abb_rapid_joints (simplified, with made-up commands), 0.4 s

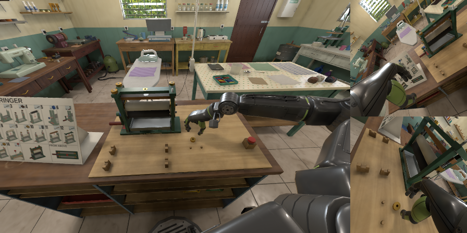R joints 108 72 -116 120 84 -42 9, 434 -237 87, 0 0 -100, 76 65 0, 40, tips 15 19 125, 24 74 126, 6 75 125, -10 40 66, -22 39 59. L joints 131 82 -84 118 103 -94 26, 352 330 340, 0 0 -100, -97 26 0, 40, tips 14 -20 124, 24 -74 126, 7 -75 125, -10 -40 66, -22 -40 59. Torso joints 431. Base. Head -18 42. Camera 101 -27 527, 70 -24 -67, -32 -95 0
T_ROB_R: MoveAbsJ [107.7,71.9,-116.1,120.4,84.2,-42.4,9.5], v10, fine, tool0;
T_ROB_R: g_MoveTo 40.0;
T_ROB_R: Set_thumb [14.9,19.2,124.5];
T_ROB_R: Set_index [23.6,73.9,125.6];
T_ROB_R: Set_middle [6.0,74.6,125.1];
T_ROB_R: Set_ring [-9.9,40.0,65.8];
T_ROB_R: Set_little [-21.6,39.2,59.2];
T_ROB_L: MoveAbsJ [131.3,81.9,-84.4,118.4,103.2,-93.7,26.1], v10, fine, tool0;
T_ROB_L: g_MoveTo 39.7;
T_ROB_L: Set_thumb [14.4,-19.6,123.9];
T_ROB_L: Set_index [23.7,-74.0,125.5];
T_ROB_L: Set_middle [6.6,-74.7,125.1];
T_ROB_L: Set_ring [-9.8,-40.3,65.6];
T_ROB_L: Set_little [-21.6,-39.6,59.2];
Set_torso [431.2];
Set_base [0.0,0.0,0.0];
Set_head [-18.5,42.0];

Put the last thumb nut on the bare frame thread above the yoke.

T_ROB_R: MoveAbsJ [105.3,72.5,-116.7,119.8,85.9,-40.0,3.2], v50, fine, tool0;
T_ROB_R: g_MoveTo 40.3;
T_ROB_R: Set_thumb [15.0,19.0,124.5];
T_ROB_R: Set_middle [6.0,74.9,125.1];
T_ROB_R: Set_ring [-9.9,40.1,65.8];
T_ROB_R: Set_little [-21.4,39.3,59.2];
T_ROB_L: g_MoveTo 39.9;
T_ROB_L: Set_thumb [14.5,-19.4,123.9];
T_ROB_L: Set_index [23.7,-73.7,125.5];
T_ROB_L: Set_ring [-9.8,-40.2,65.4];
T_ROB_L: Set_little [-21.3,-39.5,58.6];
Set_base [0.0,0.1,0.0];
